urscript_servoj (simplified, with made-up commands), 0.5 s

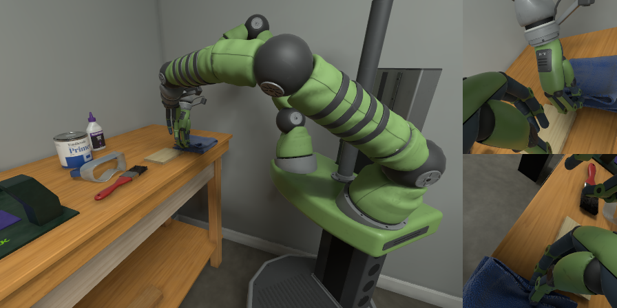R joints 13 9 -14 117 5 40 -79, 457 -445 997, -20 -22 -96, 66 69 -30, 0, tips 15 43 145, 23 59 143, 6 58 143. L joints -18 61 47 74 -38 41 -21, 533 -315 1086, 1 -10 -100, -7 99 -10, 41, tips 15 -12 146, 23 -69 144, 6 -69 144. Torso joints 486. Camera 639 517 1324, -35 -86 -37, -93 38 1
right: servoj([0.2298, 0.1526, -0.2438, 2.0428, 0.0912, 0.6950, -1.3802])
right: rq_move(255)
right: set_thumb([0.015, 0.043, 0.145])
right: set_index([0.023, 0.059, 0.143])
right: set_middle([0.006, 0.058, 0.143])
left: servoj([-0.3220, 1.0627, 0.8170, 1.2995, -0.6652, 0.7229, -0.3659])
left: rq_move(166)
left: set_thumb([0.015, -0.012, 0.146])
left: set_index([0.023, -0.069, 0.144])
left: set_middle([0.006, -0.069, 0.144])
set_torso([0.486])

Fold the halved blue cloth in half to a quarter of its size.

right: rq_move(165)
right: set_thumb([0.015, 0.012, 0.146])
right: set_index([0.023, 0.069, 0.144])
right: set_middle([0.006, 0.069, 0.143])
